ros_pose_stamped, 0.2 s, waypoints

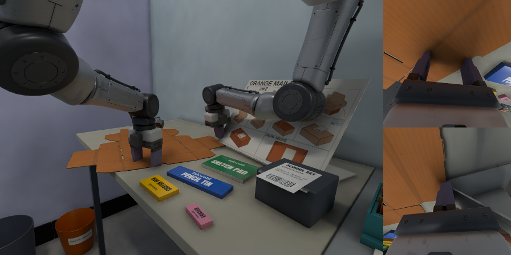R 410 -268 41, -5 -18 -98, -28 -94 19, 0. L 438 66 15, 1 -2 -100, -96 -29 0, 67. Base. Camera -85 368 260, 70 -67 -23, -69 -72 1
right_pose: {position: {x: 0.4103, y: -0.2676, z: 0.0406}, orientation: {x: 0.986, y: -0.141, z: -0.012, w: 0.093}}
right_gripper: {position: 0.0000}
left_pose: {position: {x: 0.4381, y: 0.0657, z: 0.0149}, orientation: {x: 0.802, y: -0.597, z: 0.009, w: 0.007}}
left_gripper: {position: 0.0672}
base: {forward: 0.0000, left: 0.0000, turn_left: 0.000}

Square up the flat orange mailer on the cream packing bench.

right_pose: {position: {x: 0.4019, y: -0.2789, z: 0.0313}, orientation: {x: 0.986, y: -0.133, z: -0.015, w: 0.103}}
left_pose: {position: {x: 0.4279, y: 0.0742, z: -0.0041}, orientation: {x: 0.803, y: -0.596, z: -0.003, w: -0.001}}
left_gripper: {position: 0.0675}
